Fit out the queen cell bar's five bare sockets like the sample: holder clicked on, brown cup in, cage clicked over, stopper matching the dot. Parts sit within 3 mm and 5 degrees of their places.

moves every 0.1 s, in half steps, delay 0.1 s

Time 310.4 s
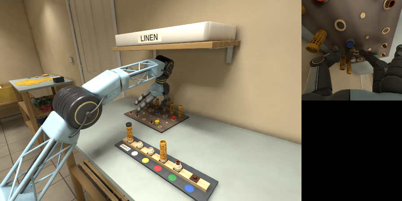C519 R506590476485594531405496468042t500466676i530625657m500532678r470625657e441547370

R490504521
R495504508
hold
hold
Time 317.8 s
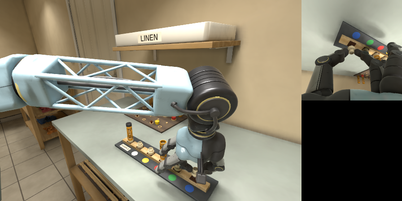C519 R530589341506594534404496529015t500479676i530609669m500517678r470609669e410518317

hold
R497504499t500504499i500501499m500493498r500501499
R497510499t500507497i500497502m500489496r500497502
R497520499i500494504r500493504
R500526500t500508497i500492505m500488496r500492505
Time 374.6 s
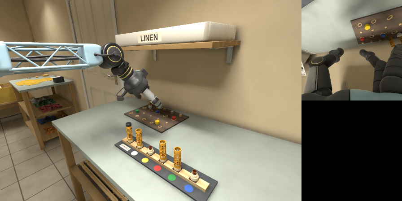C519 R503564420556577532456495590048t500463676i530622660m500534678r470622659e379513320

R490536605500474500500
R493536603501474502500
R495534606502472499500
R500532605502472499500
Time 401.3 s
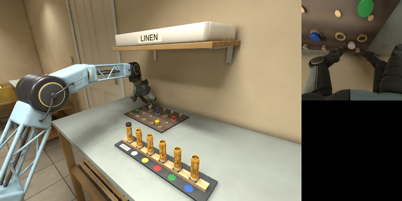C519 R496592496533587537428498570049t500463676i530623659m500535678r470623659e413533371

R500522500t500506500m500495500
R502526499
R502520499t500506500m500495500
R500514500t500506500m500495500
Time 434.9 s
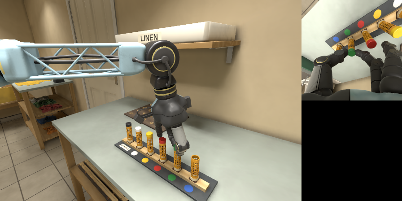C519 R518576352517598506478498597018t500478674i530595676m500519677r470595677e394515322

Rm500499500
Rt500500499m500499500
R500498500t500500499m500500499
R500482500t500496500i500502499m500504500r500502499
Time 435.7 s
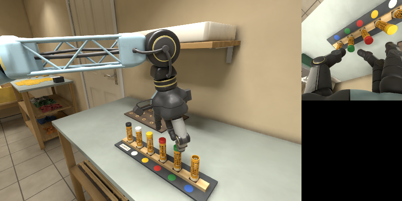C519 R517568354516598506477498597044t500465675i530610669m500532678r470609669e395515322

R466480584500486500500i500512491r500513490
R459508601500484500500t500501500i500510492r500510492
R455526603500484500500
R455538603500482500500r500502498
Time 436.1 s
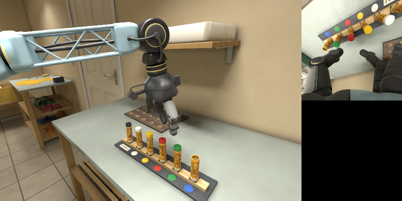C519 R510565371516598507468498595049t500462676i530623659m500535678r470623658e393515324

R456542601501482502500i500501499
R455544599501482502500
R454546597501482502500
R452548598502482499500
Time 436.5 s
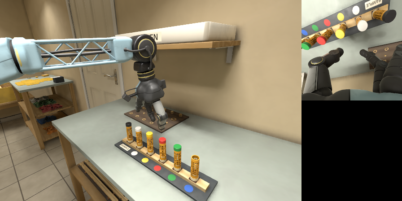C519 R501574391514599509457498590049t500463676i530624657m500535678r470624657e393515327

R454550597502482499500
R454548597502482499500
R457546599501482502500
R462542603501482502500
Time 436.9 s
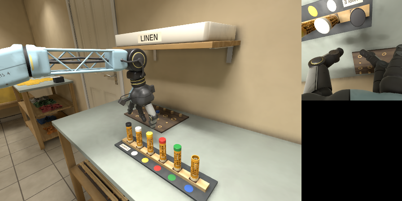C519 R492584411514598511446499584049t500463676i530624657m500535678r470624657e394515331

R472540607501482502500
R487534609502482499500
R501528612502482499500
R523518612502482499500e556530575
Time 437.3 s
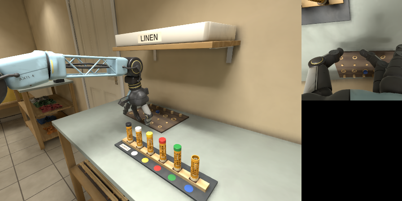C519 R487591433512599512436499577049t500463676i530624657m500535678r470624657e402519341

R536510610501480502500e565538584
R550502606503482501500
R560498599502482499500
R562494591502484499500
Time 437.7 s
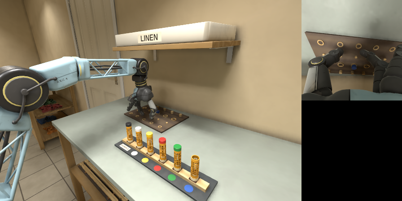C519 R495592455510599514426498568049t500463676i530624657m500535678r470625657e417528359

R560494580502488499500
R549494561502494499500
R538496544502496499500
R524496525
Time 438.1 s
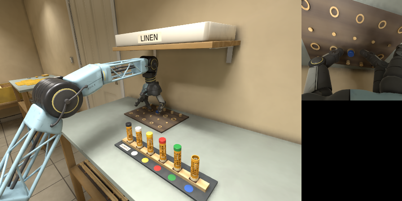C519 R506591470508599514421498562049t500463676i530624657m500535678r470625657e429540372

R513498513
R505498504
hold
hold
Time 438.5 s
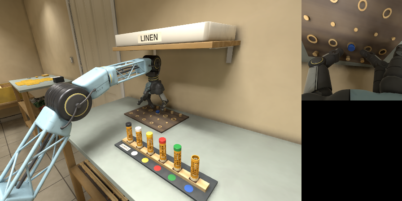C519 R508591473509599515421498561049t500463676i530624657m500535678r470625657e430542374

hold
R500512500t500501500m500499500
R500522500t500505500m500496500
R500526500
R502520499m500496500
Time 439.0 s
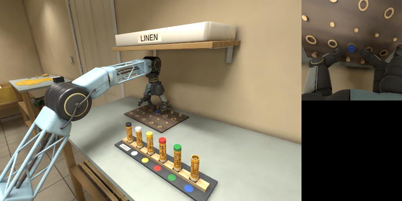C519 R509594473509599515421498561045t500465676i530624657m500533678r470625657e430542374

R502514499t500504500m500496500
Rt500504500m500496500
R500502500t500504500m500496500
Rt500504500m500496500
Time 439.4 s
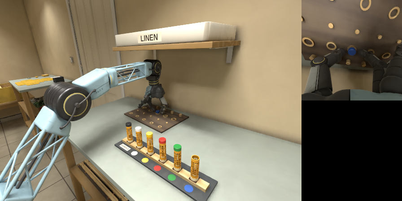C519 R509596473509598515421498561035t500470676i530624657m500528678r470625657e430541373

Rt500504500m500496500
Rt500504500m500496500
Rt500504500m500496500
Rt500504500m500496500
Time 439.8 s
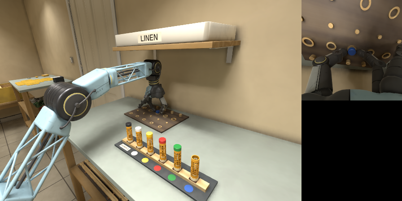C519 R509597473509598515421498561026t500474676i530624657m500524678r470625657e430541374

Rt500504500m500496500
Rt500504500m500496500
Rt500506498i500499501m500490497r500499501
R499494498t500519492i500496504m500470486r500494505
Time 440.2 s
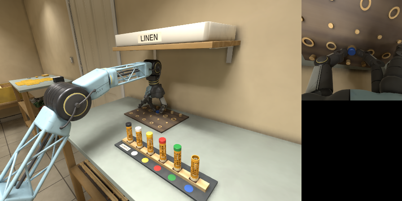C519 R509596473509598515421498561021t500477676i530624657m500521678r470624657e430541374

R497480495t500530485i500493506m500454473r500493506
R490472478500502500500t500533483i500491507m500451469r500492506
R477478453500504500500t500534483i500491507m500451469r500492506
R465490428500508500500t500533483i500494505r500492506
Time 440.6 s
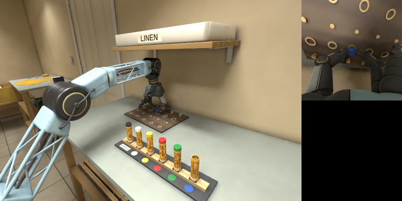C519 R507593470509599515422498562017t500479675i530614666m500519677r470617663e427538370

R454500408500512500500i500497502r500492505
R453502395500518500500r500492505
R452500390500520500500i500498501r500492505
R455490391498518501500i500497502r500492505
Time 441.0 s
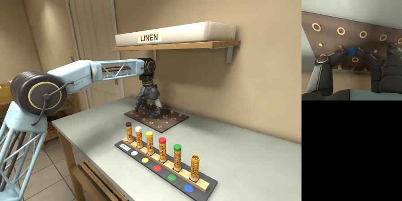C519 R499593451511598514428498569017t500479675i530609670m500519677r470607670e413524352

R459482390498518501500i500496502r500492505
R468466392498518501500
R475452397498520501500
R484438403498520501500i500496502
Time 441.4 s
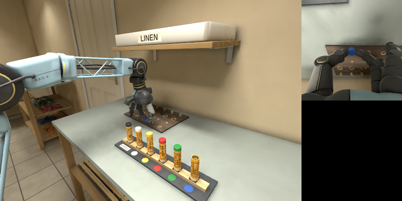C519 R490587427513598513439498579017t500479675i530604672m500519677r470599675e399517337

R494428406498520501500i500495503r500499500
R504424407499518503500
R515424409498518501500
R526428409498520501500r500498501
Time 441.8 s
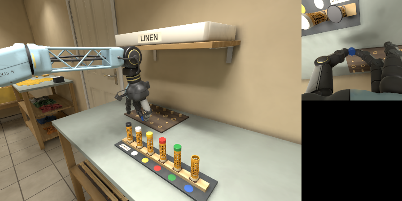C519 R490575410514598512448497586017t500479675i530600675m500519677r470597675e391514328

R534436409498520501500
R543446405498518501500
R550460401498518501500
R557478401498520501500
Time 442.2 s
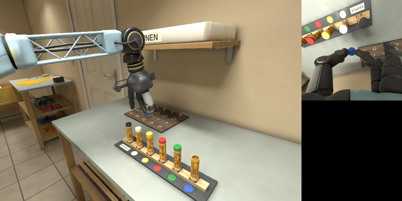C519 R498562389515598509462497592017t500479675i530599675m500519677r470596676e390514325

R561492400498520501500
R564504401499518498500
R564512401499518498500
R564520401499518498500
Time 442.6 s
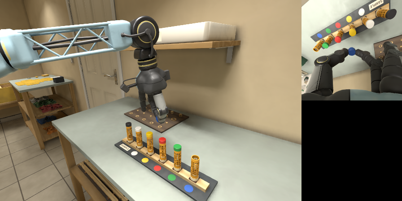C519 R509561371516598507473497596017t500479675i530599675m500519677r470595676e393514324

R565526405497516499500
R562530409497512499500
R559530418
R551528431
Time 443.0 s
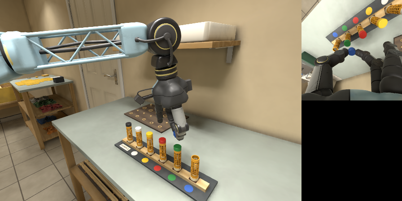C519 R523567350516599505482498598017t500479675i530599675m500519677r470595676e400516324

R539524446
R525516465
R514510481
R506504494
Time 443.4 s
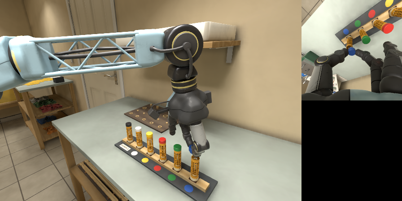C519 R529571342516599505482498598017t500479675i530599675m500519677r470595676e404516324

R501502497
hold
R500500500
hold
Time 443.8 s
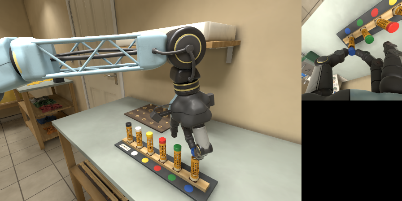C519 R529571342517598505482498598017t500479675i530599675m500519677r470595676e404516323

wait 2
R500506500
R500512500
R500522500
R500526500
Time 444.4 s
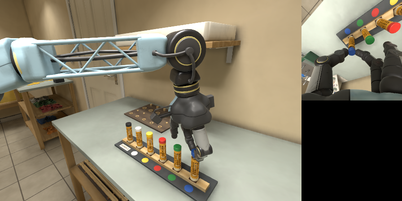C519 R529575342517598505482498598017t500479675i530599675m500519677r470595676e404516323

R500526500
R500524500
R503526501
R503528501
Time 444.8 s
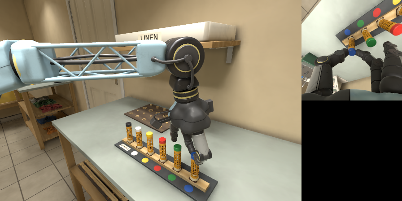C519 R529576342517598505482498598017t500480674i530599675m500520677r470595676e403516323

R503530501
hold
hold
R501514502t500517493m500472488
R500504500t500499500m500499500
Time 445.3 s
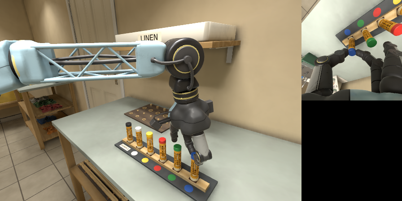C519 R529576342517598505482498598017t500479674i530599675m500520677r470595676e403516323

R500502500m500499500
Rm500499500
Rt500500499m500499500
R500500500t500499500m500500499
R500486500t500496500i500502499m500504500r500502499
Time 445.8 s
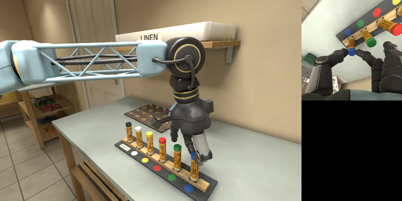C519 R529576342517598505482498598022t500477674i530599675m500522677r470595676e404516323

R497466499t500489501i500513492m500510500r500515491
R486442497t500485501i500514491m500514500r500520488
R473432496t500485501i500514491m500513500r500522486
R464434492t500488501i500513490m500510501r500516489
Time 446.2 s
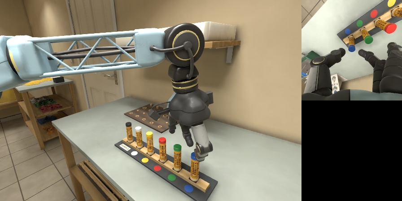C519 R527566341517598505482498598047t500464675i530613667m500535677r470614665e402516323

R462450494t500493501i500511491r500509492
R467474493i500505495r500504496
R478494495i500505496m500501500r500504497
R489508498i500505496
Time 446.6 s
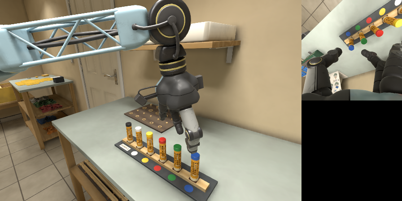C519 R520560340517598505482498598059t500458676i530618663m500540678r470620661e397515321

R496508501
Ri500504496r500502498
R500504500
Ri500502498
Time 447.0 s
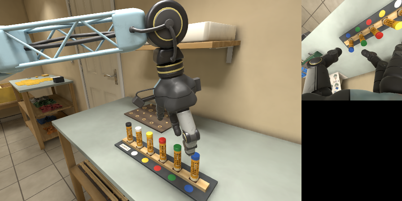C519 R520561340517598505482498598059t500458676i530623658m500540678r470625657e396515321

hold
hold
hold
hold
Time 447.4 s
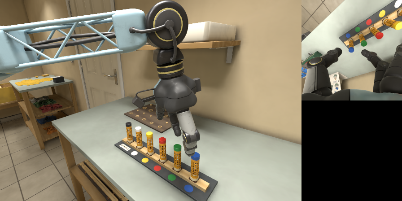C519 R520561340517598505482498598059t500458676i530625657m500540678r470625657e396515321

hold
hold
hold
hold
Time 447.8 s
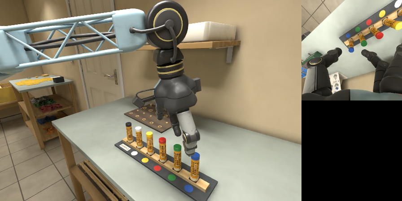C519 R520561340517598505482498598059t500458676i530625657m500540678r470625657e396515321

done
